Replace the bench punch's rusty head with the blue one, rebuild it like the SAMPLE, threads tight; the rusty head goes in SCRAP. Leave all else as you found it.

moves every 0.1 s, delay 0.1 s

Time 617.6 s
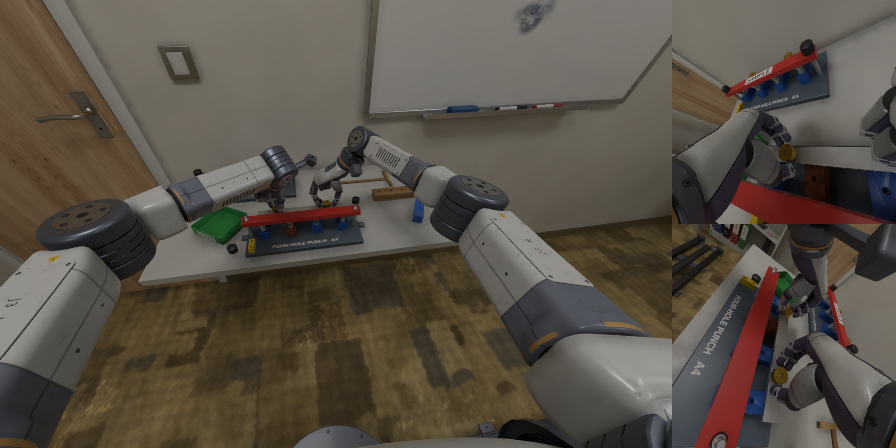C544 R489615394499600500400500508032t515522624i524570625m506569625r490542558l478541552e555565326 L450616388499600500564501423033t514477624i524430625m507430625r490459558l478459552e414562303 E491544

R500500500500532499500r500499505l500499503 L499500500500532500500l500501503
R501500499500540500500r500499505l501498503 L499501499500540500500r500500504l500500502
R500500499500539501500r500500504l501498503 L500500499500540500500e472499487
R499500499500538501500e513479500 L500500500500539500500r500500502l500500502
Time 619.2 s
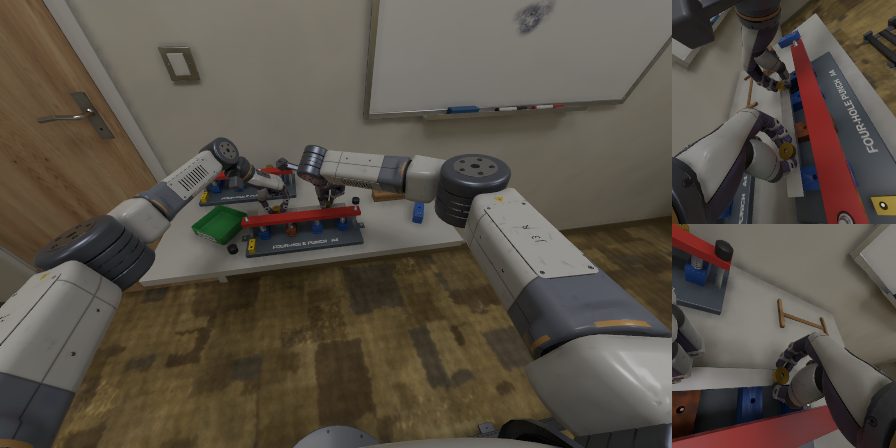C544 R489616394500600500532500595023t516527624i524564625m506565625r490540566l479539559e552556327 L450617388500600500410500457021t516471624i523435625m506435625r490460565l479461558e411568301 E491544

R500500500499494500500t500511497i499496498m500496498r500500497l500500498 L501500501500494501500t502473489i499511496r500500497l501500497
R500500500499478500500t501518494i499492497m500493496l501500497e519497500 L501500501500478501500t502472489i498512496m500512495r500500497
R501500501500464500500t501518494r500500497 L501499501500463500500l501499498
R501500501501458500500t501518494i499491498m500491497r500500497l501501497 L501499501501458500500r500500497l500499498e469492485
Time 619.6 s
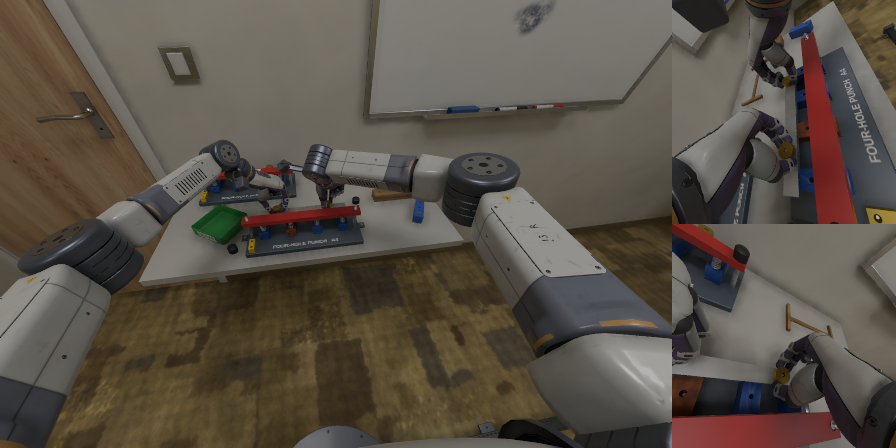C544 R489616394500600499513501599019t516530624i523564624m506564624r490540564l479539557e555555327 L450616388499600500420499440019t516470624i524436624m506436624r490460561l479461555e407568299 E491544

R501500501500458500500t501521493i499489497m500489497r500500497 L501500501501458500500t502473490l500500498
R501500501500459501500t501524492i498488497m499488496r500500497l500500498e523501496 L501500501501459500500t502474490i499510497m500511496r500500497l500500498e490495495
R501500501500460501500t501525491i498488496r500500497l500500498 L501500501501460500500t501475491m500510496l500499498e499507498
R501500501500460501500l500500498 L501500501501461500500t502477492i499508498m499509497r499499498
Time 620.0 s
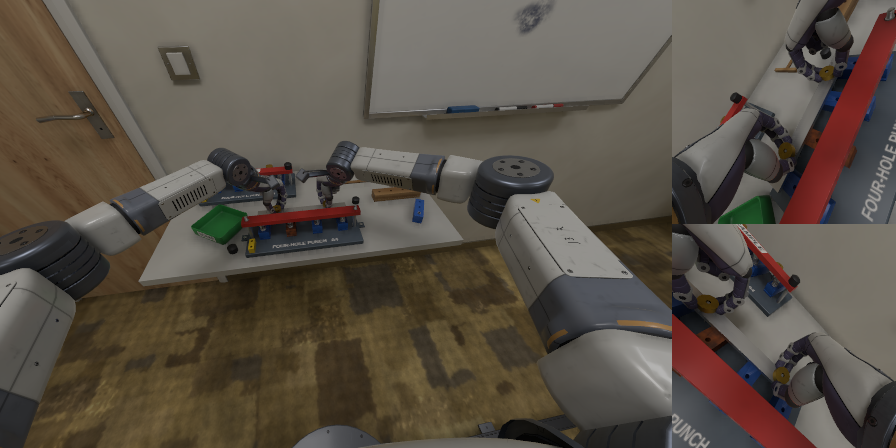C544 R489616394500600500456501590018t516530624i524563625m506563624r490540560l479540554e567556326 L450616388500600500466500406019t515470624i524437624m507436624r491460558l479460553e398565295 E491544

R501500501500461500500t501523491i498489496r500501498l500501498 L501500502501461500500t502478493
R501500502500461501500t501522492i498490497m500490496 L500499502500460500500t503479493i498507498m499509497l500499499
R501500502500460501500t500520493i499491497r500501499l500501499 L500500502500460501500t503481494i499506498m500508497r500499499
R501500502500459501500m500491496r499501499l500501499 L500500501500459501500t503482494i499505498m500507497
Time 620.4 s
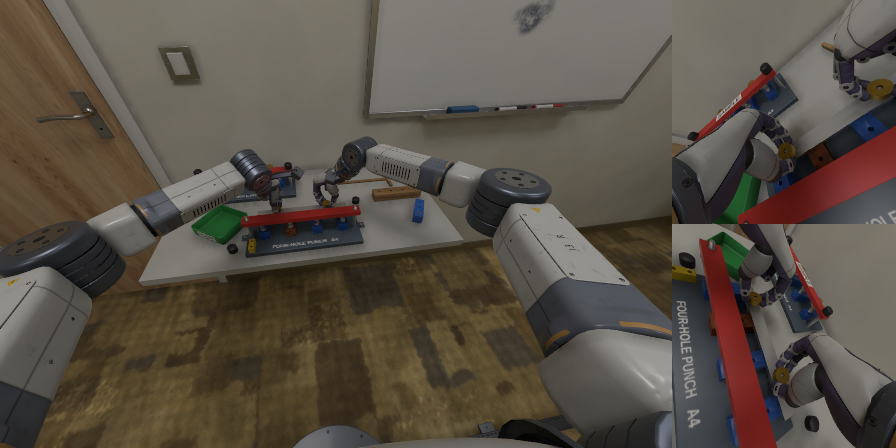C544 R489616394500600500415501553018t517530624i523563625m505563624r490541558l479541552e569561325 L450616388501600500521499402019t514470624i523437625m506436625r490459557l478459551e402567297 E491544

R500500502500460500500t499516495i499492497m500493497 L500500501501460501500t502486496i499504499m500506498
R500500501500472500500t500506498i499497499m500497499r500500499 L500500501501472501500t501495499i499502500m500502499
R500500501500486500500t500499500i499501500m500501500r501499501l500499501 L500500501500486501500t500501500i500499500m500499500r500501500
R500500501500496500500t500498500i500503500m500503500 L499499501t500503500i500497500m500497500
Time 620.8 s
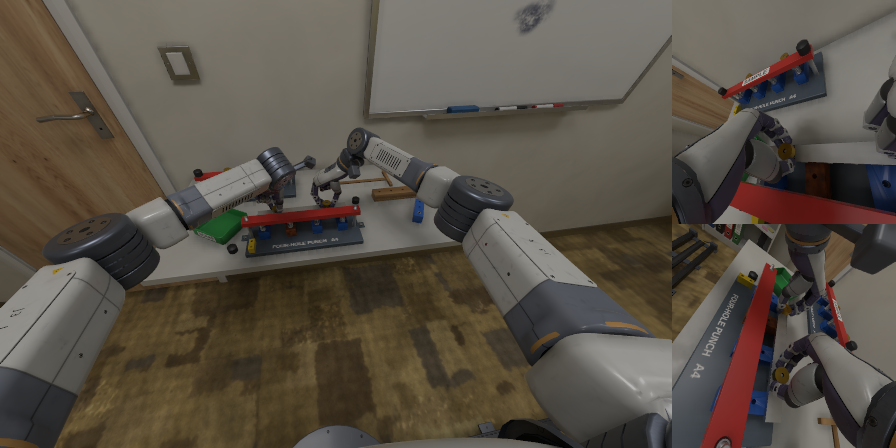C544 R489616394500600500400500510020t518529624i524564625m505564625r490541557l478542551e557565326 L450616388500600501562500422021t514471624i523436625m506435625r490458556l478458551e413567302 E491544

R500499501500498500500t499496500i500505500m500505500 L500498501500498501500t501504500i500495500m500496500
R500498500t498494500i500506500m500506500r500500502l501499502 Lt501506500i500493500m500494500r500500503l500501501
R499498500500503500500t498495500r499501505l501498503 L500498500500503500500t501505500i500496500m500496500r500501503l500502505
R500499500500517500500t498498500l501499505e524496499 L499499500500517500500t500502500r500500507l500501504e483497494
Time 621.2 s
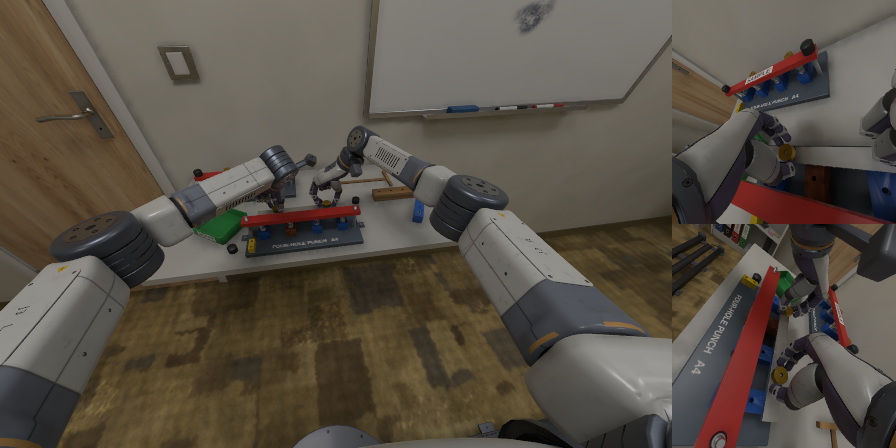C544 R489615394500600500400500507031t517523624i523570625m506570625r491540559l479540553e554565326 L450616388500600500564501423033t515477624i523430625m506429625r490459558l478459552e415567302 E491544

R500500500500532500500r500500503 L500499500500532500500r500500505l500501503
R501500499500540500500r500500502l500500503 L500500499500540500500i500499500r500500504l500500502
R499500499500540501500m501501500r500500502 L500500499500540500500r500500502
R499500499500539501500r500500502l500500502e515479499 L499501500500539500500r500500502l501500502e477500488
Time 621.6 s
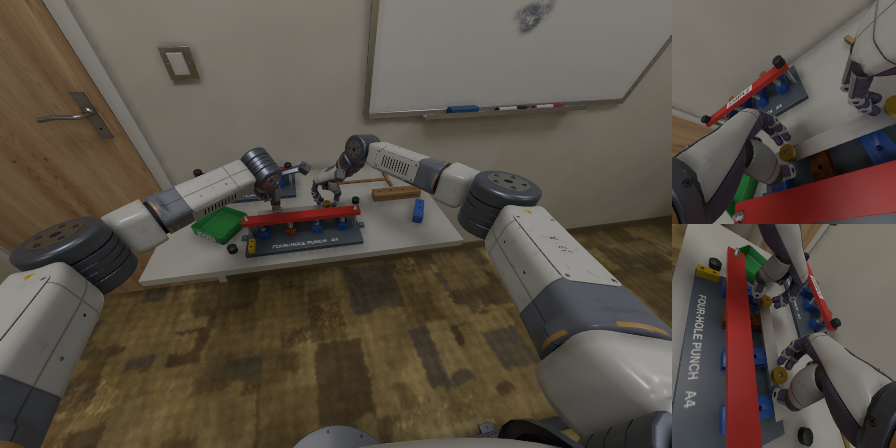C544 R489615394501600500413501549034t515522624i523571625m506571625r490541564l479539558e566563326 L450615388499600500525500403035t515478624i523429625m506428625r490460564l478460556e406567299 E491544

R499501499500538501500r500500502 L499501500500538499500
R500500500500539500500e498491501 L499500500500539499500l500500502e489501494
R500500500499541500500 L499501500500541500500l500500502
R499501501500543501500 L500501501500542500500
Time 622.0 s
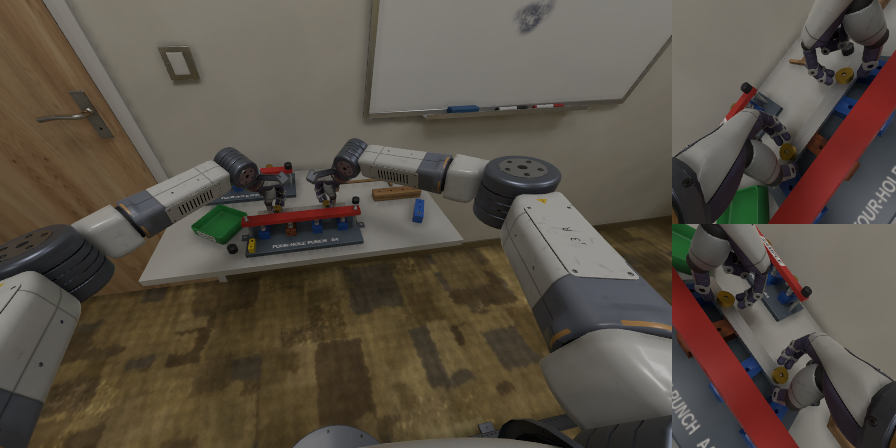C544 R489616394501600500451500587034t515522624i523571625m507572625r490541566l479539560e569556325 L450616388500600500471500404035t515478624i523428625m506428625r490460566l478460558e399568295 E491544

R499501501500543500500 L500502500500542500500
R500501501500543500500t500504500i500496500m500496500 L500501500500543500500t500495500i500509500m500504500
R500500500500543500500e464496503 L500501500500543500500
R500501500500534500500i500496500 L501501500500534500500t500495500i500504500m500504500
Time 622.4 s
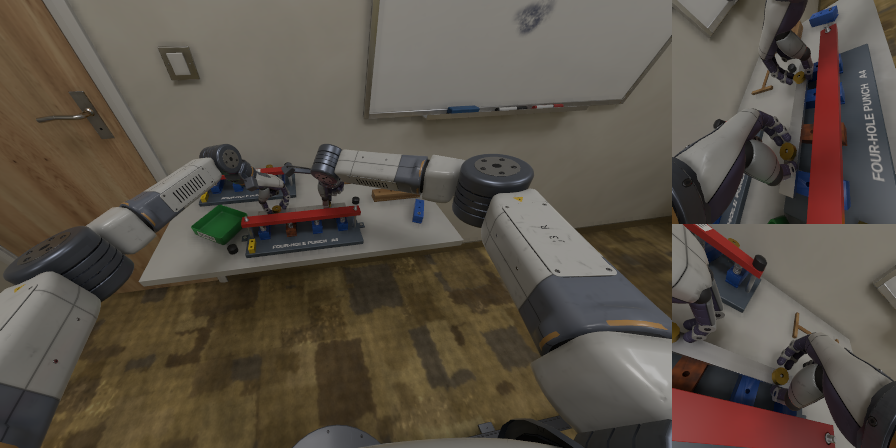C544 R490616394500600500509500600030t515524624i523569625m507570625r490541566l479539560e560556327 L450616388499600500422500438029t515476624i523433625m506431625r490460566l479461559e404570297 E491544

R500500500500518499500t500503500i500496500m500496500 L501500500501518500500t500495500i500499500m501504500
Ri500496500 Lt500500499m501504500
Rt499500500m500496500 Lt500494499i500502500m500501500
Rt500505499m500499500 Lt501484495i499508498m499504498r500500498l500500498
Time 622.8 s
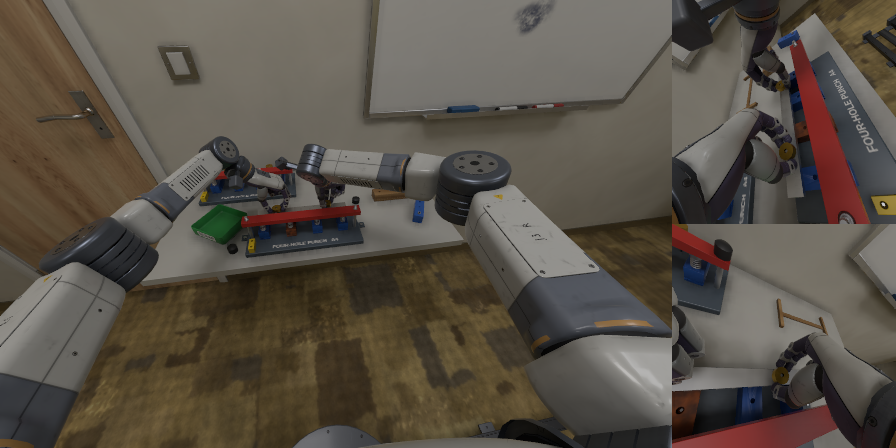C544 R489616394500600500532499595023t515527624i523565625m506565625r490541566l479539560e552555327 L450616388500600501410500457025t515474624i524434625m507435625r490460566l479461559e412569301 E491544

Rt501514496i499495498m499496498r500500497l500500497 Lt502474491i498513496m499509495r500500497
R500500500500497500500t502519494i499493497m499494497l501500497 L501500500500497500500t503473490i498513496m500510496l501500497
R500500500500483501500m500493497r500500497 L501499501500482500500t503473490i498514495r500500497
R501500501499467501500t501518495i499491498m500491497r500500497l501501498 L501499501500466500500r500500497l501499498
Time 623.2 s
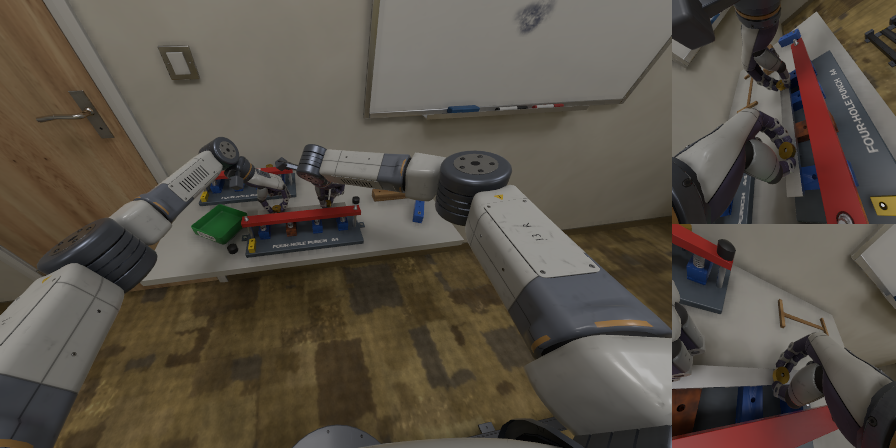C544 R489616394501600500529500596019t516530623i523563624m506565624r490541563l479539557e552555327 L450616388500600500411500454020t515471624i523436625m506437624r490460563l479461557e411569300 E491544

R501500501499458500500t501520494i499490498m500490497l500500498 L501499500500458500500r500500497l500500498e468497485
R501500501500457500500t501523492i499489497m500489496r500500497l500500498 L501499500500457499500i498513496r500500497l500500498
R501500500500458501500t501525491i498489496r500500497l500500498e526501496 L501500500501459499500e489503494
R501500500500459501500l500501498 L501499501501460500500t504474491r500499497l500499498e500513497
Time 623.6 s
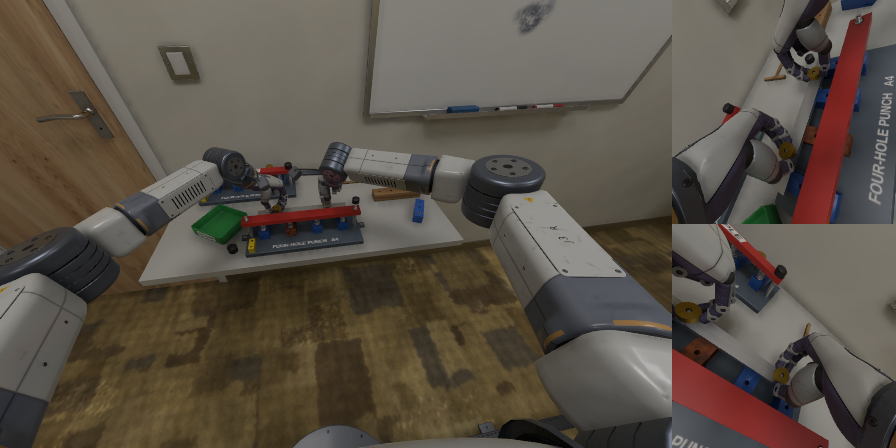C544 R489616394501600499473501596018t516530624i524562625m506564624r490541560l479539555e564556326 L450616388500600500451500413019t514471624i523437625m507437624r490460559l479460554e400569295 E491544

R500500501500460501500m499489495r499501497l500501498 L501499501500460500500t504475491i499512496l500499498
R500500501500460501500t501524491l500501498 L501499501500460500500t504477492i499511496m499507497l500499498
R501500501500461501500t501523492i499490497m499490496 L501499501500460500500t504478493i499510497r499499499
R501500501500461500500 L501500501500460500500t504479493l500499499
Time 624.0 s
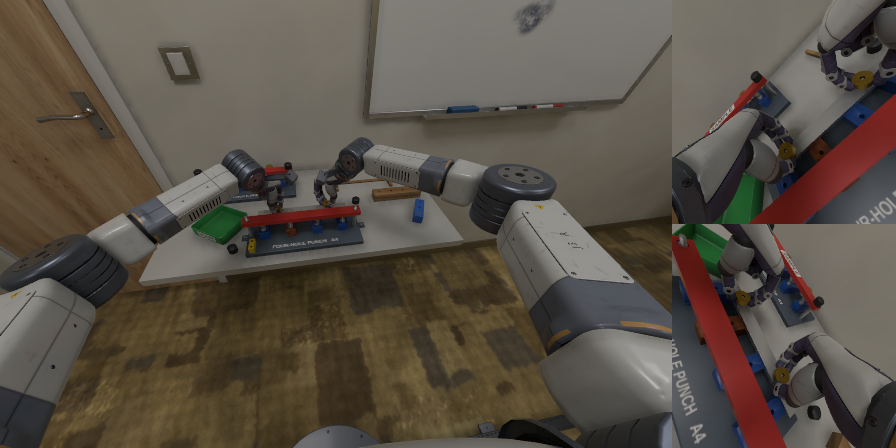C544 R489616394500600499425501566018t516530624i523562625m506563624r490541557l478541552e569559325 L450616388500600500504500400020t514471624i524437625m506436624r490459557l478459552e401572295 E491544

R500500501500459500500m500490496r500502499l500501499 L500500501500459500500i498509497m500507497r499498499
R500500502500458500500t499520493i498491497m500491497r500501499 L500499501500458501500t504481495i498508498m500506498e533495515
R500500501500469501500t499509498i499496499m500496499 L500499501500468501500t502492498i499503499m500503499r501500500
R500500501500484501500t500499500i500501500m500501500r500499501l500499501 L500499501500484501500t500501500i501500500m499500500r500501500l500501500
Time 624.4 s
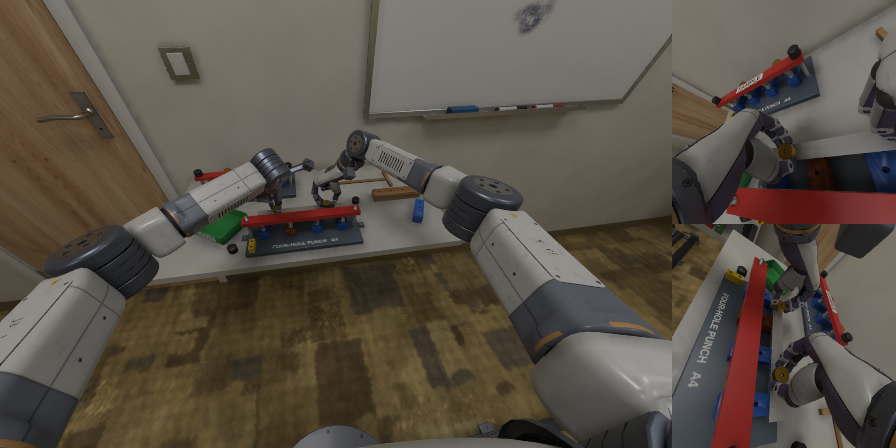C544 R489616394501600500401501516019t517530624i524563625m505563624r490543556l478542551e560565326 L450616388500600501557501418020t514471624i524437625m506436625r490457556l478458551e411572300 E491544

Rt500498500i500502500m500503500r500499501 L499499501499494500500t500503500i501497500m500498500
R500499500500498500500t499496500i500504500m500505500 Lt500504500i500495500m500496500
Rt498494500i500506500m500506500r500499502l501500502 L500499500t501506500i500493500m500494500r500501504l500500501
R499498500500501500500t498495500i500506500r500500504 L500499499500501500500t501504500m500496500l501501505
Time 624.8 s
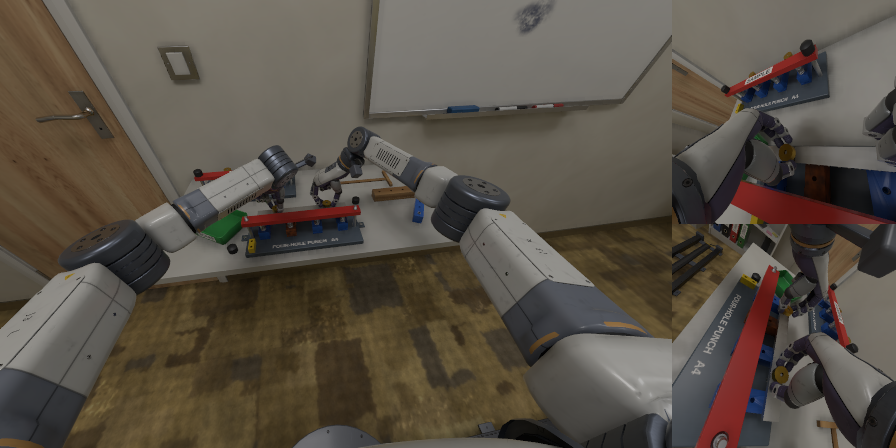C544 R490616394500600500400500508026t517526624i524567625m505568625r490541557l478541552e555565326 L450616388500600501564500423027t514475624i524433625m506432625r490459556l478459551e415571302 E491544

R499498500500514499500m501502500r500499503l501499505e517496500 L500499499500513500500i500497500r500499505
R500499500500530499500t499499500i500501500r500499506l500499503 L499500500500529500500t501500500m501499500r500500505l501501502
R501500499500539500500m501501500l500500503e538488497 L499500500500539500500i499499500r500501504l500500502
R500500499500539501500r500500504l500500502 L500500499500540500500r500501503
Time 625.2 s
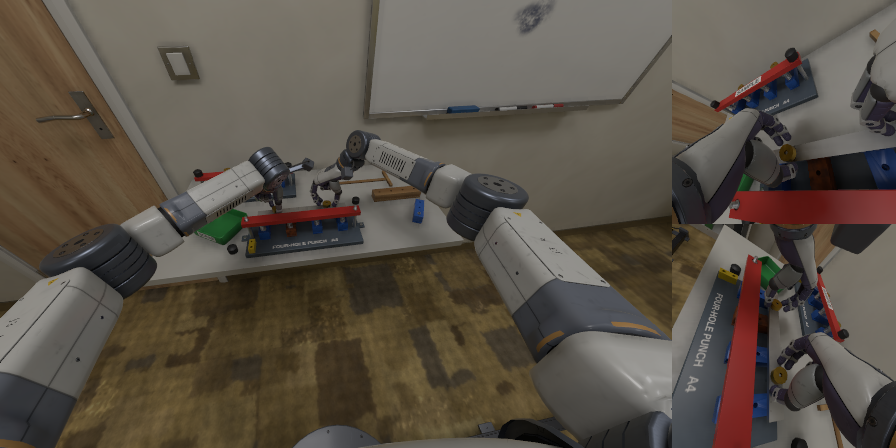C544 R489616394501600500406501534034t516522624i524571625m506571625r490540563l478540556e562564326 L450616388500600500542500409034t515478624i524429625m506429625r490459563l478460556e410572300 E491544

R499500500500539501500 L499500500500539500500r500500502l500500502
R499500500500539501500l500500501 L499500500500539500500r500500502l500500502
R499501500500539501500r500500501l500500501e499491501 L499501500500539500500e490502495
R500501500500540500500 L500501500500540500500l501500501
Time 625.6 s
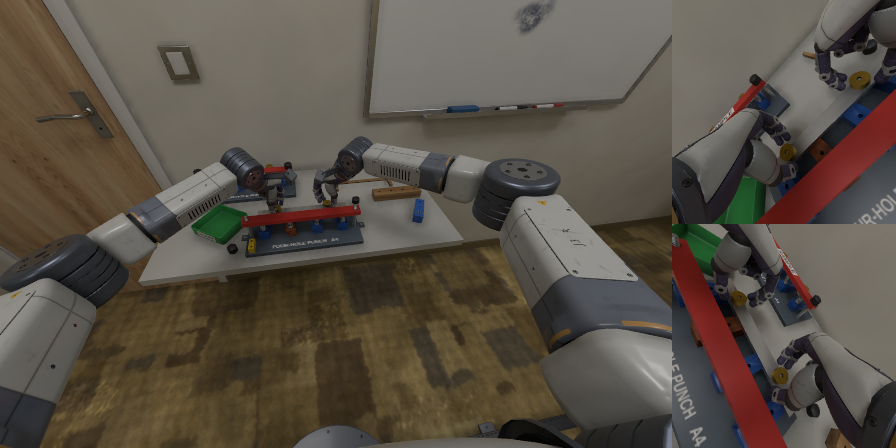C544 R489615394500600500438500578034t516522624i524571625m507572625r490540565l478540558e569557325 L450615388499600500487500401035t515478624i523429625m507429625r490460566l478460558e401572295 E491544

R500501500500542500500 L500501500500541500500
R500500501500543500500l501499501 L500501501500542500500
R500500501500543500500t500504500i500496500m500496500 L500501500500543500500t500496500i500504500m500504500l500501501
R500501500500543500500e464497504 L500501500500543500500
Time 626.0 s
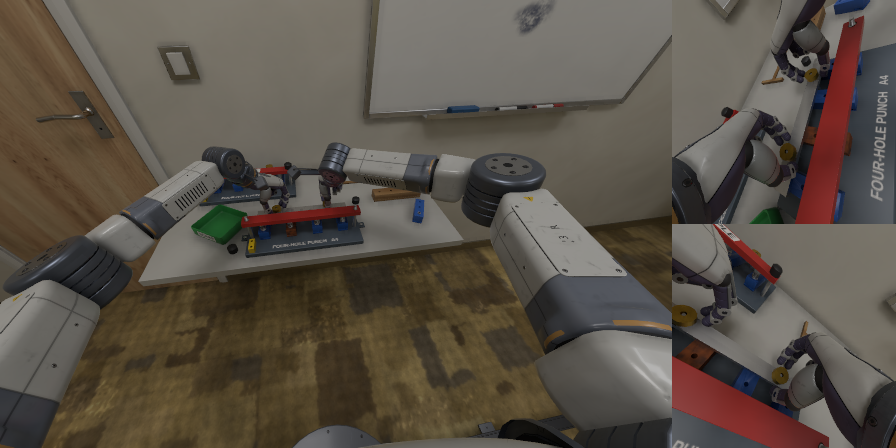C544 R490616394500600500491500600034t515522624i524571625m507572625r490540566l479539559e564555326 L450616388499600500435500424034t515478624i523429625m507429625r490460566l479460559e402573295 E491544

R500501500500537500500t499504500i500496500m500496500 L500501500500537500500t500496500i500504500m500504500
R500500500500521500500t499504500i500496500m500496500 L501500500500521500500t500496500i500504500m500504500
Ri500496500m500496500 L501500500500508500500t500501500i500504500m500504500
Rt500504500 L500499500t500499500i500499500m500499500
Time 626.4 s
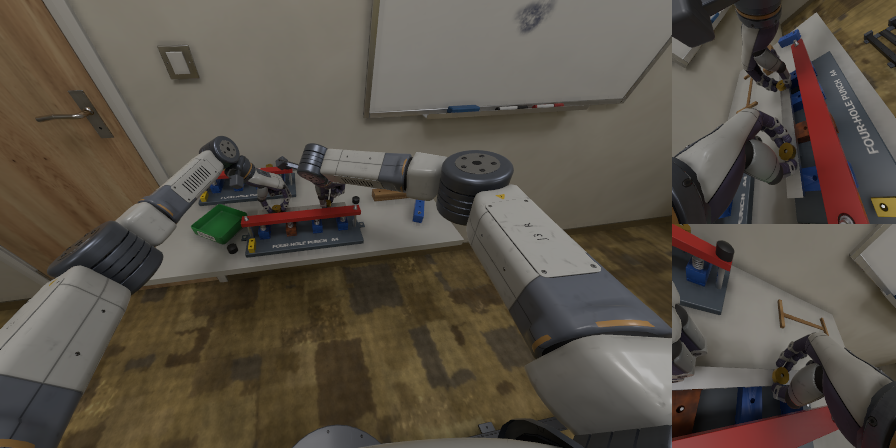C544 R490616394500600500532500595024t515527624i524565625m507566625r490540566l479539560e553555327 L450616388500600500410500457025t515474624i523434625m507435625r490460566l478461560e413571301 E491544

Rt501505499r500500499 Lt501490498i500502499m499502499r500500498l501500499
R500501500499494500500t501515495i499494498m499494497r500500497l500500498 L499500500500493500500t502479494i499507498m499507497r500500497l501500497
R500501500499477500500t502525491i498489496m499489495 L500500500500476500500t503472490i499511496m499511495r500500497e473504488
R500500500500462500500t502525491i498489496m499488495r500500497l501500497 L501500501501461500500t502475491m500509496r500500497l501500497
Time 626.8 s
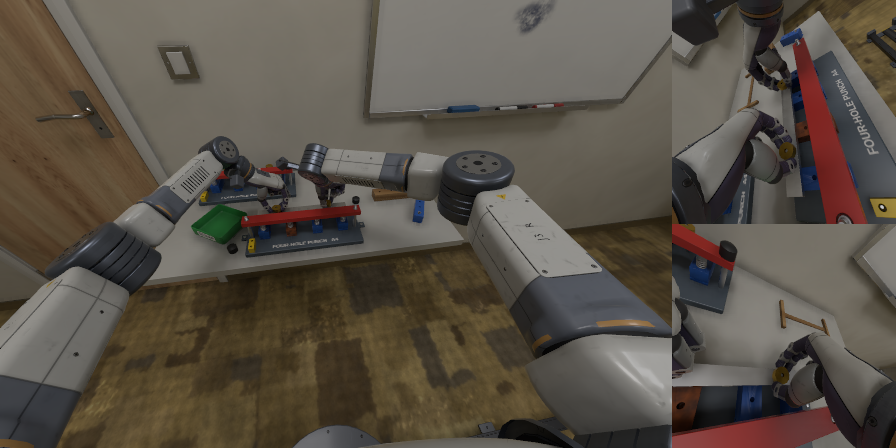C544 R489616394500600500526500597020t515529624i524563625m506565624r490540564l479539558e553555327 L450616388500600500413500451020t515471624i523436625m506437624r490460564l479461558e412571300 E491544

R501500500500455500500t502525490i498488496m500487495r500500497 L501500500501455500500t502474490i498513496m500510496r500500497
R501500501500455500500t502525491r500500497l501501497e530503496 L502500500500456500500r500500497l501499498e483503490
R501500501500457501500t501525491r500500497e522500497 L502500501500458499500t504475491r500500497l500500498
R501500501500459501500r500500497l500500498 L501500501501459499500l500500498
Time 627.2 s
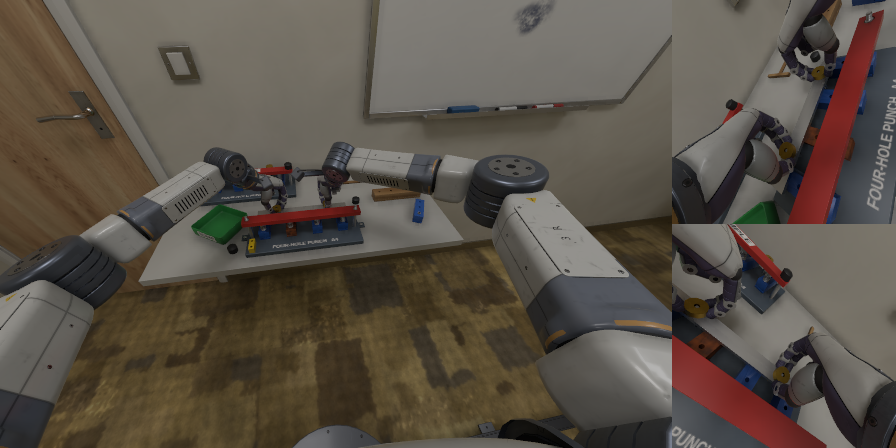C544 R489616394501600499465501594018t516530624i523563624m506564624r490540561l479540555e565556326 L450616388499600500456500410019t513471624i524437624m506437624r490460561l479461555e400573295 E491544

R501500501500461501500m499488495r500501497l500500498 L501500501500460500500t505474490r500499497l500500498
R500500501500461501500 L501500501500460501500
R500500501500461501500t500524491r500501498l500501498 L501500501500460501500
R500500501500460501500 L501500502500460500500r500499499l500499499
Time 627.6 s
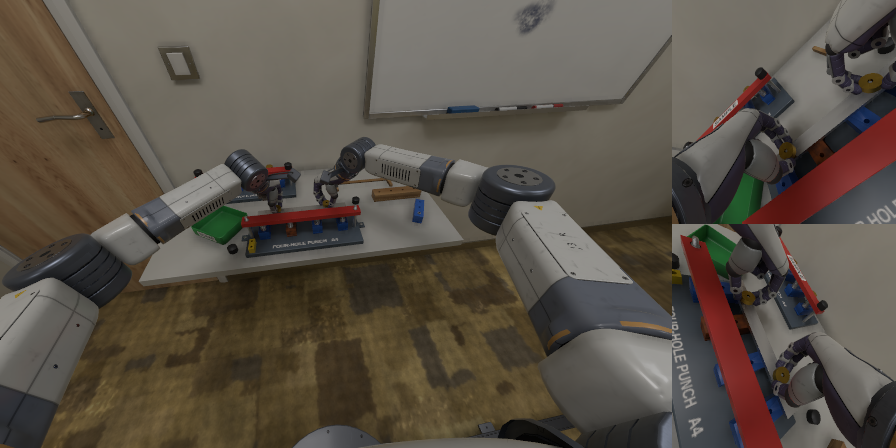C544 R489616394500600499421501561018t516530624i523563625m505564624r490541558l479540553e569560325 L450616388500600500511500401019t514471624i523437625m506437624r490459558l479461553e402573296 E491544

R500500502500458500500 L501500502500458500500
R500500502500462500500t499516495i499493498m500493497r500501500 L501500502500462500500t504483495i499508498m500507498e532496514
R500500501500476501500t500504499i500498499m500498499r500500501 L501500502500476501500t501496499i500502500m500502500l500501500
Rt499499500i500501500m500502500l500500501 L500500501499490501500t501501500i500498500m500499500r500501500l500501501
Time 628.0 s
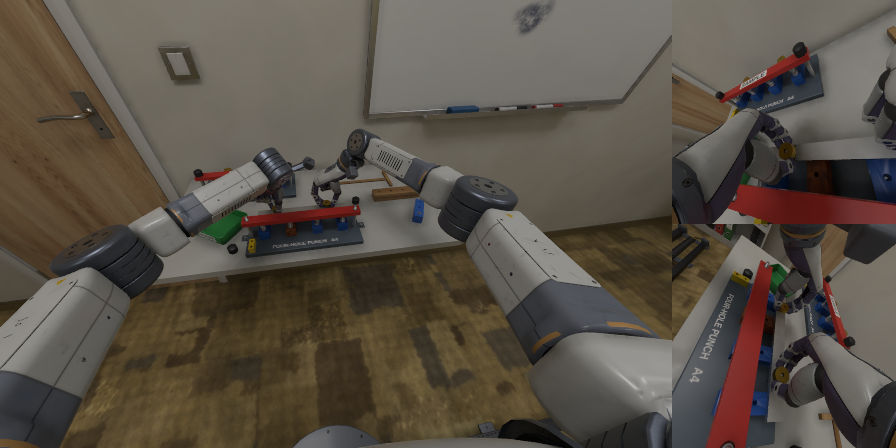C544 R489616394500600500401500513019t517530624i524563625m505564624r491541557l479541552e558565326 L450616388500600501560501420020t513472624i524437625m506437624r490459557l479460552e413572301 E491544

R500499501500497500500t499497500i500504500m500504500 L500499501t501502500i500496500m500497500
Rt499494500i500506500m500506500 L500499501499499500500t501505500i500493500m500494500r500501501
R499498500t498494500i500507500m500506500r500499503l500500502 L500498500t501505500m500493500r500500504l501501502
R500498500500506499500i500504500m501503500r500498503 L500499500500505500500r500501504l501500505
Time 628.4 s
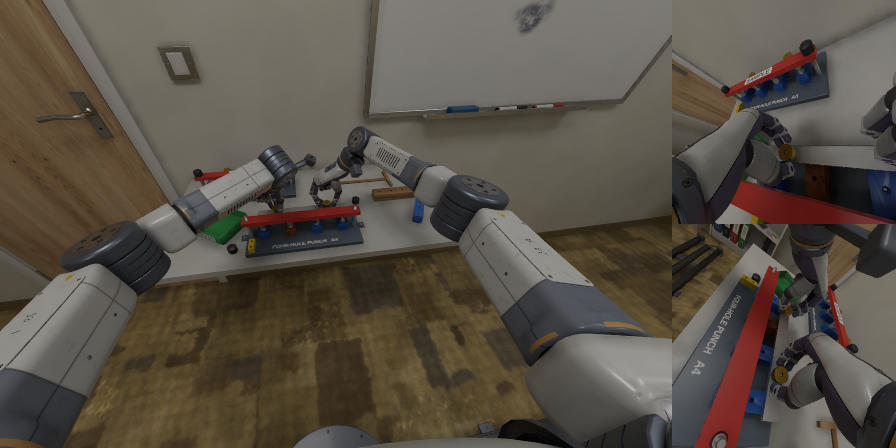C544 R489616394500600500400500508029t517525624i524568625m505569624r491541558l478541553e555565326 L450616388500600500564500423029t514476624i524431625m506432624r491460558l478461553e415572302 E491544

R500498500500522499500m501501501r500500505l501499505e529494498 L500499500500521500500t501501500r499499505
R501500500500535500500 L499500500500535500500i500499501m500500501r499500504l500500502
R500500499500540501500i500500501r499501503l500499504 L499499499500540500500m500500501r500499503l500500502
R499500499500540501500r499500502 L499500499500540500500r500500502
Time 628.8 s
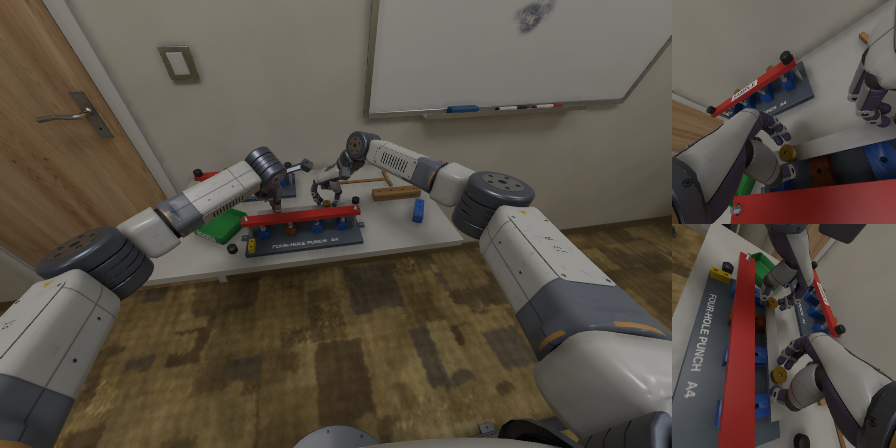C544 R490615395501600500409501540034t515522624i524571625m506571625r491540563l479540558e563563326 L450615388500600500535500406035t515478624i524429625m506428625r490460564l479461557e409572299 E491544

R499500499500539500500r500500502 L500501500500539500500r500500502l500500502e479499489
R500501499500539500500e503486500 L499501500500539500500
R500501500500539500500r500500501 L499500500500539500500
R500501501500541501500 L499501500500541499500
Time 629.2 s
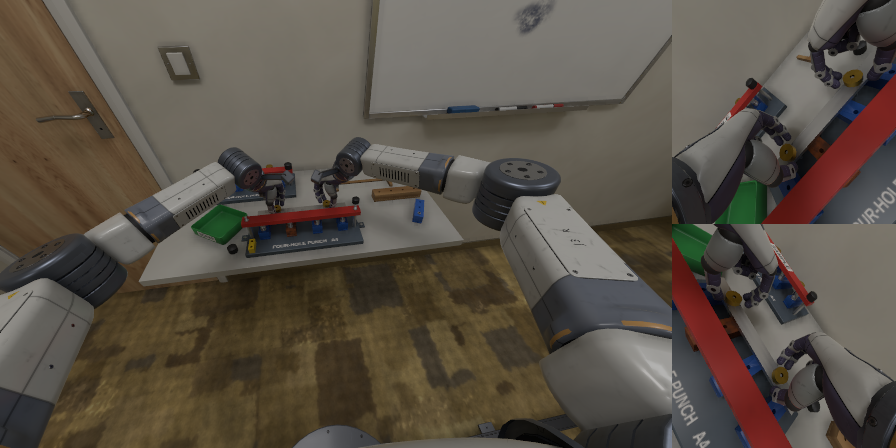C544 R490616394501600500443500582034t515522624i524571626m506571625r490540566l478539559e570557325 L450615388499600500480500402035t515478624i524429626m506428625r490460566l478461559e401572295 E491544

R499501501500543500500 L500502501500542499500
R499500501500543500500t500503500i500495500m500496500 L500502501500543500500t500497501i500505500m500504500
R499501500500543500500t500504500i500494500m500495500 L500501500500543500500t500496501i500507500m500505500
R500501500500542500500i500493500m500495500 L500500500500542500500t500496500i500507499m500505500
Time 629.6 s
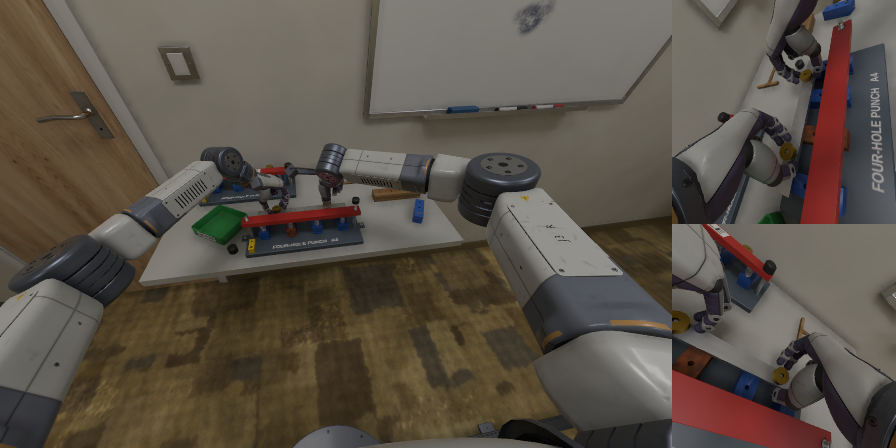C544 R490616394500600500499500600031t515523624i524569626m506569625r490540566l478539559e562555326 L450616388500600500429500430031t515477625i524431626m506430625r490460566l478461559e403573296 E491544

R500501500500530500500t500504501m500495500 L501500500501529500500t500494500m500505500
R500500500 L501500500501513500500t501494499i500503499m500502499
Rt500504500m500499500 Lt501485496i499507498m500505497r500500498l501500498
Rt500508497i499494498m500496498 Lt502477492i498511497m500508496r500500497
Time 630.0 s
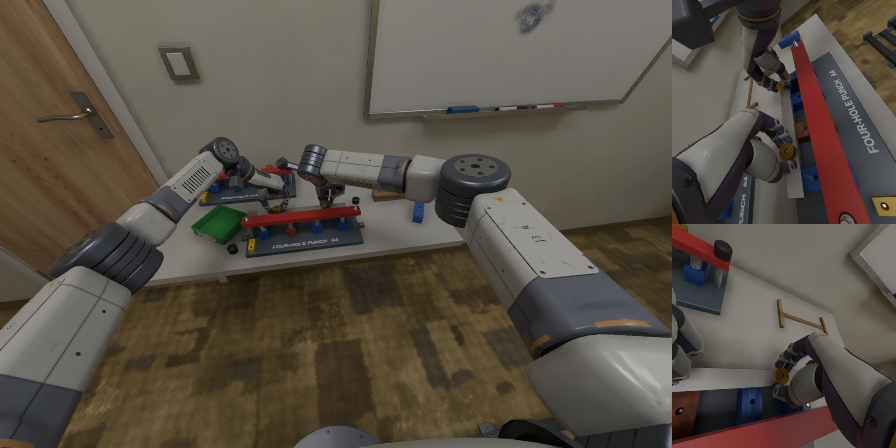C544 R490616394500600500532500595023t515527625i524564626m506565626r490540566l478539559e553556327 L450616388500600500410500457022t515473625i524436625m506436625r490460566l478461559e413571301 E491544

Rt501516495i498489497m499491496r500500497l501500498 L500500500500499501500t503474490i498514495m500510496r500500497l501500497
R500500500500485500500t501517495i498489497m499490496 L501499500500485501500t503474490i498515495r500500497
R500500500500468500500t502520494i498488497m500489496r500500497l501501497e529495499 L501499500500468500500i498516495m499510497r500500497l501500497
R501499499500457500500t502521493i499489496r500500497 L501499500500457500500t504474490m499509497r500500497
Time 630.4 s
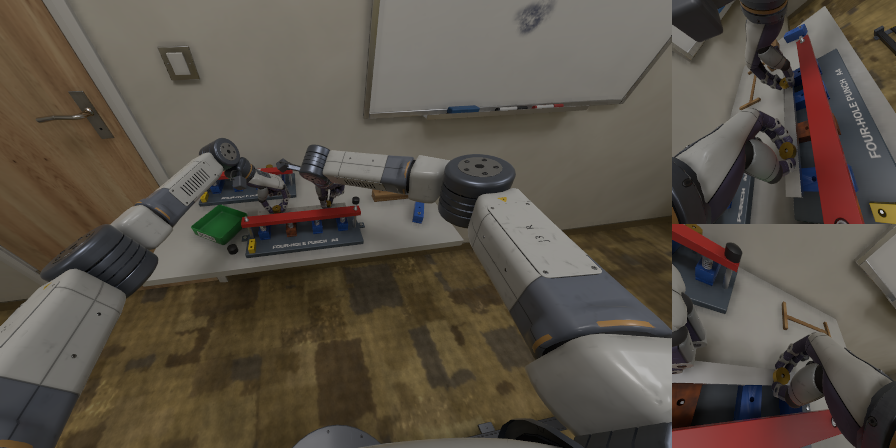C544 R489616394500600500519500598019t516528624i523561625m506563625r490540563l479539557e554556327 L450616388499600500416499445018t514471624i524437625m507438624r490460562l479461556e411572299 E491544

R501500499500455500500t501519493i499490496m500491496l501500498 L501500500500455500500t505475492i497514496m499508497r500500497l500499498
R501500500500456500500t499514496i499492497m499493497r500500497l500500498e527503496 L501500500501456500500t505481494i497510497m500506498r500499497l500500498
R501499500500458500500t499512497i498493498m499494498l500500498 L501499500501458499500t505485496i498508498m500503499l500499498
R500499500500460500500t499513496m500493497r500501497l500500498e512506497 L501500500500460499500t505489497i499506498m500501499r500499498l500499498
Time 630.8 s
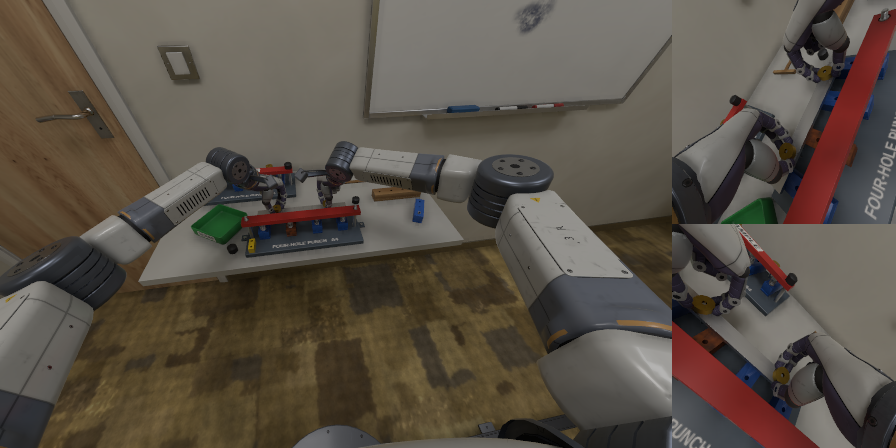C544 R489616394501600500459500591019t516529624i525562625m506564625r490540560l479540554e567556326 L450616388499600501464500407019t513471624i524438625m506438624r490460559l479461553e400573294 E491544

R501500500500461501500t499512497l500501498 L501500500500461500500t504493499i499504499m500499500r500499498
R501500501499461501500t499511497i499494498m500494498r500501498l500501498 L501500500500461501500t503494499l500499499
R501500501500461501500t499507498i499495498m500496498r500501498 L501500501500460500500t504491498i499506498m500501500r499498500l500499500
R501500501500459500500t499509497l500501499 L501500501499459500500t504487497i499508498m500503499r499499500
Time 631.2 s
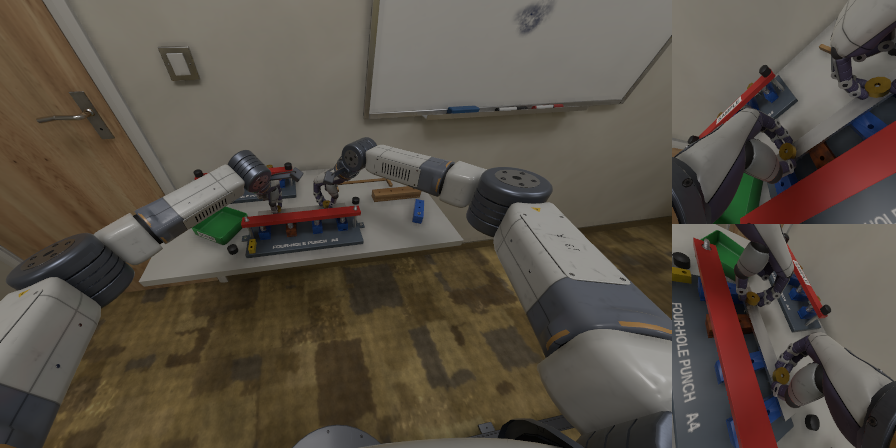C544 R489616394500600499417501556019t516528624i524562625m506564625r490541557l478541552e569561325 L450616388500600501518501402021t514472624i524437626m506437624r490458557l478459551e403573296 E491544

R501500501500458500500m500495498 L501500501499458500500t504488497i499507498
R501500501500469500500t499504499i500497499m500498499 L501500500499468501500t502495499i499503499m500501500
R501499500500484500500t499500500i500500501m500501500r500500501l500499501 L501500500500483501500t500501500i500499500m500499500r501501500
R501499500500495500500t499498500i500502500m500503500 Lt501503500i500497500m500497500
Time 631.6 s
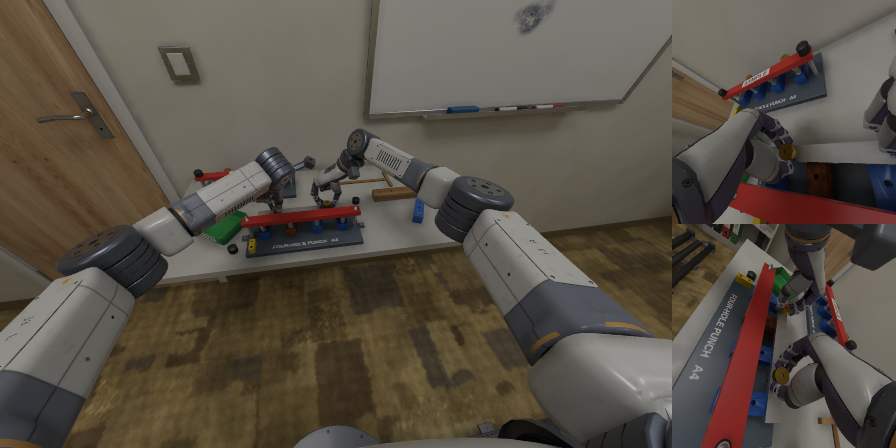C544 R489616394500600500401500511020t517528624i524562625m506564625r490541556l478542551e557566326 L450616388500600501562501421021t513473624i524437626m506437624r490458557l478459552e414573301 E491544

R501498500500498500500t499496500i500504500m500505500 L501499500499498500500t501504500i500495500m500495500
R500499500t499493500i500509499m500506500r500499502l500500502 L500498500t502506500i500492500m500492500r500501502l500501501
R500498500500501499500t499496500i499509499r500498503l500500503 L500498500499501500500t501503500m500495501l500502505
R500499500500513499500i499505500r500499506l501499503 L499499500500513500500t501501500r499501506
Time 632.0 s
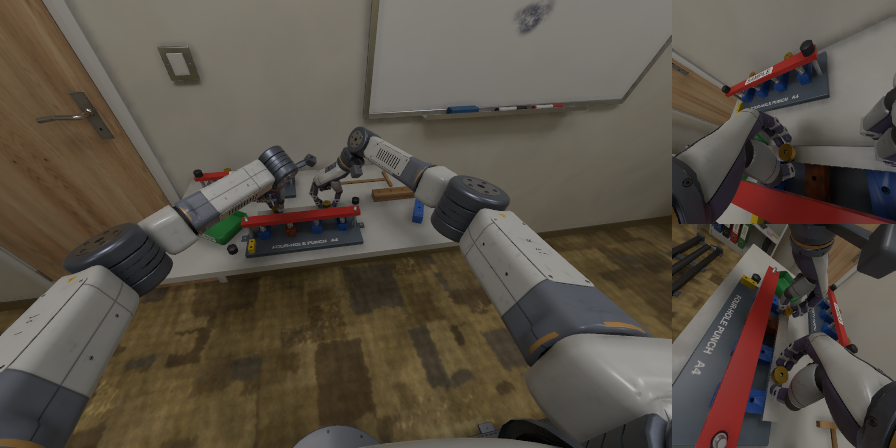C544 R489616394500600500400500508032t516522624i524570625m506570625r490541558l478541553e555565326 L450616388500600500564500423033t514478625i524430626m506430624r491459558l478459552e416573301 E491544

R500499500500530500500i500500501e535493498 L499500500500529500500i500499500l500501502e473499491
R500500500500539500500i500499500l500500502 L499500499500539500500r500500503l501500502
R500499499500540501500i500499500r500500502l500500502 L500500499500541500500r500500502
R499500499500539501500r500500502 L500500500500539500500r500500502
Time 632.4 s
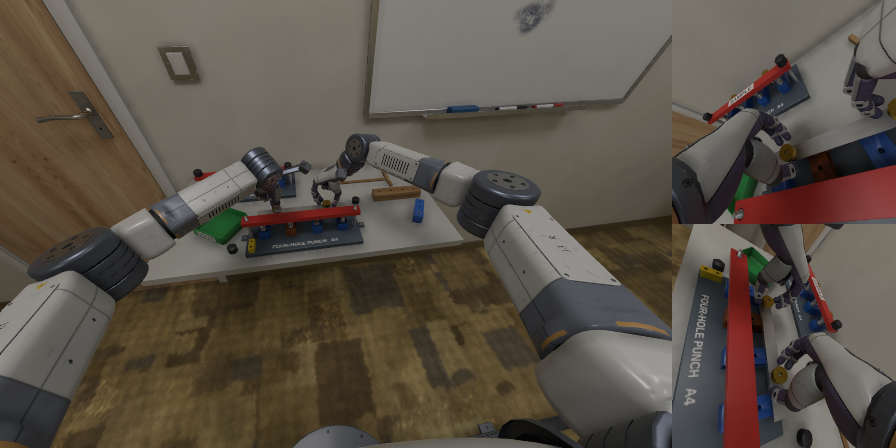C544 R489615394501600500412501547035t515522624i524572625m506571625r490540564l478540556e565562326 L450615388500600500528500404035t515478624i524428626m506429625r490460563l478461557e407572298 E491544

R500501500500539501500l500500502 L499501501500538500500r500500502l500500502
R499501500500539500500e498490501 L499501500500539500500m500499500r500500502e490502495
R500500500500541500500l501499502 L499501500500540499500
R499501500500542500500 L499501500500542499500
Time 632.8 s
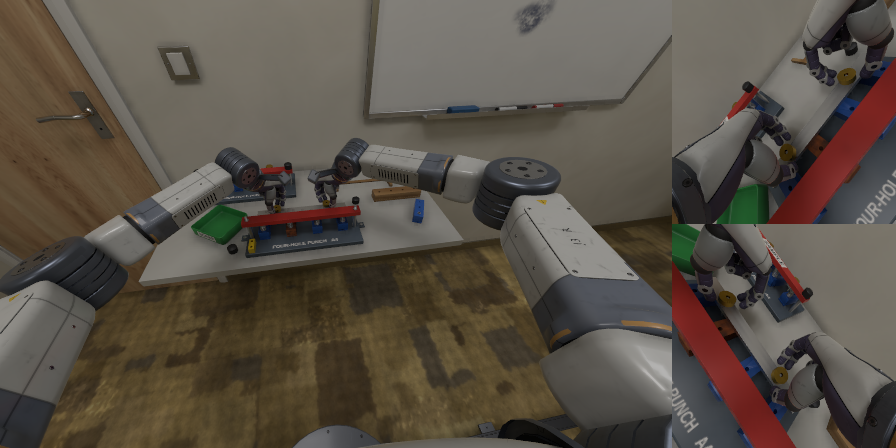C544 R489616394500600500449500586035t515522624i524572626m506571625r490540565l478540559e569557325 L450616388499600500474500404035t515478625i524428626m506429625r490460566l478461559e401573295 E491544

R499501501500543500500 L499501500500543500500
R500501501500543500500t500508501i500495500m500496501 L500501500500543500500t500494500i500506500m500505500
R500501501500543500500t500509501e465497503 L501501500500542500500
R500501500500537500500t500504500i500494500m500495500 L501501500500536500500t500495500i500506500m500505500
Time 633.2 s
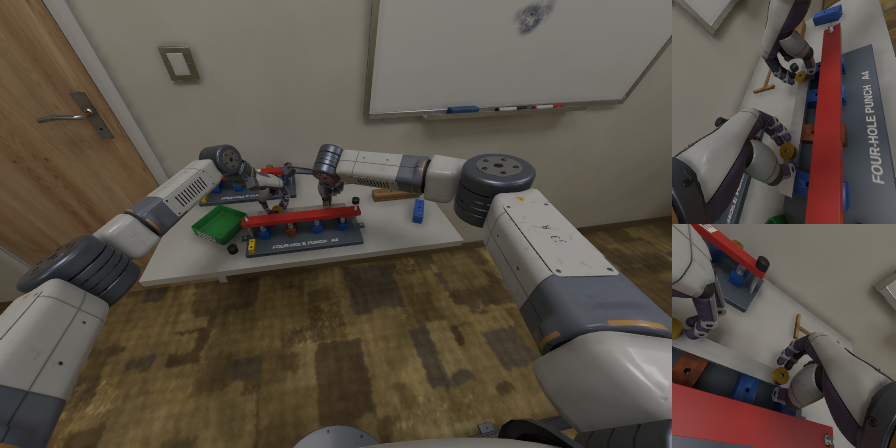C544 R490616394500600500507500600029t515525625i524569626m506569626r491540566l479539560e561556326 L450616388500600500424500435030t515475625i524431626m506431625r490460566l478461559e404574296 E491544

R500499500500521500500t500502499i500499499m500498499 L501500500501521500500i500502500
Rt501509497i500496499m500496498r500501499l500500499 Lt501494498i500503499m500502499r500500499
Rt502519494i499492498m500492497r500500497l500500497 Lt502484495i499507497m500506497r500500497l501500498
Rt503528489i498488496m500488495 Lt503475491i498512496m500510495
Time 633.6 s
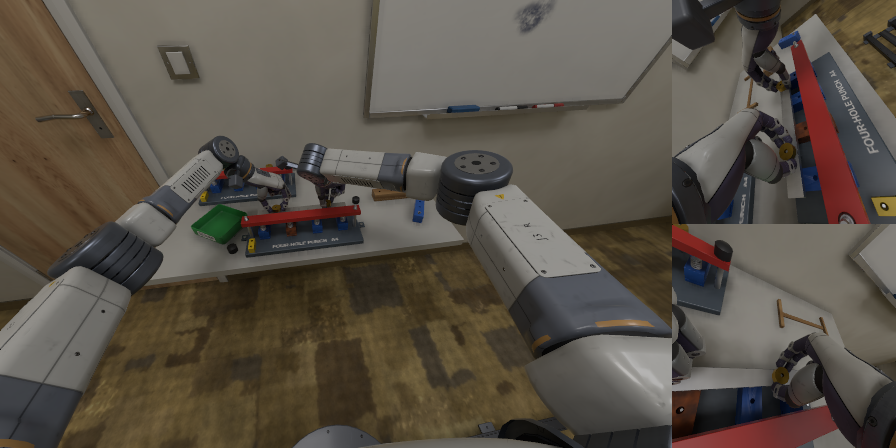C544 R489616394500600500532500595022t515528624i524565625m506565624r491540565l479539559e552555327 L450616388500600501410500457023t515472624i524435625m506435625r490460566l478461559e413571301 E491544

R500500500500493500500t502526490r499500497l501500497 L500500501500493500500t503474490i498512496m500510496r500500497l501500497
R500500501499477500500t503527490i498488496r499500497l501501497 L500499501500477501500t503474491i498513496r500500497e476504488
R500500501499462500500r500500497 L501499500500462501500i498514496r500500497l500500498
R500500501500456500500r500501497l500500498 L501500500500456500500r500500497l500500498
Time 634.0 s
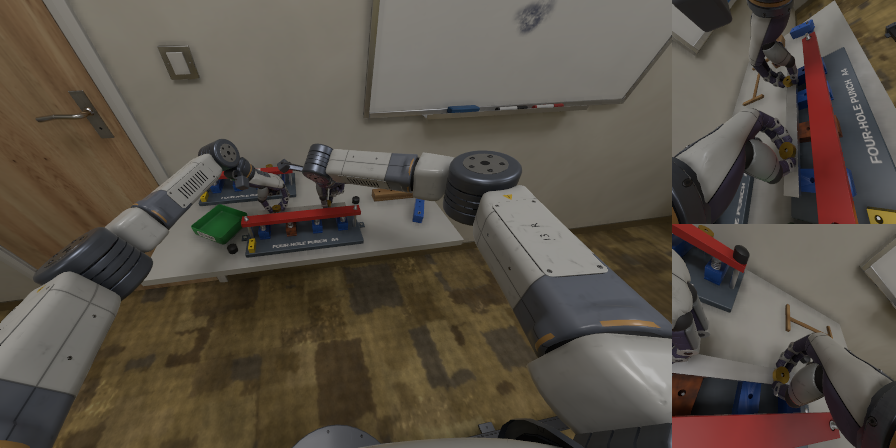C544 R489616394500600499512501599019t516530624i523564624m506564624r490540561l479540555e556555327 L450616388499600500420499439019t515470624i524436625m506438623r490460562l479461556e409573299 E491544

R500500500500455501500r500501497l500500498e531502496 L501500500500455499500t503476491i498513496m499508497r500500497l500499498
R500500501500456501500 L501500501501457499500i498512496l500499498e491501495
R500500501500459501500e514503498 L501500501501459500500t505478492i498511496m500507497r500499498l500499498
R500500501500461501500t501526490r500501498l500501499 L501500501500460500500t505479493i498510497m500506498r500499498l500499498
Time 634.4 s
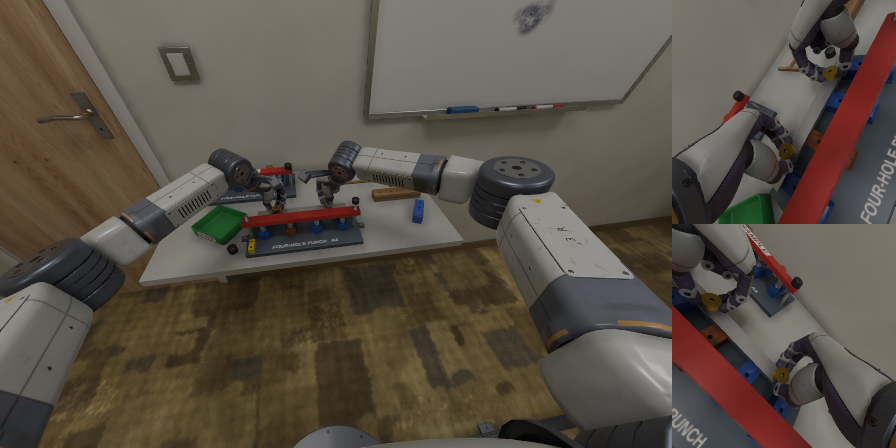C544 R489616394501600499452501588019t516530624i523564625m506564624r490541558l479540553e567556326 L450616388500600500470500405018t513470624i524437625m506438624r490460559l479460553e400573294 E491544

R500500501500461501500 L501500501500460500500t505480493
R500500501500460501500 L501500501500460500500r499499499l500499499
R500500501500459500500r499502499l500501499 L500500501500460500500
R500500501500458500500 L500500501500459500500
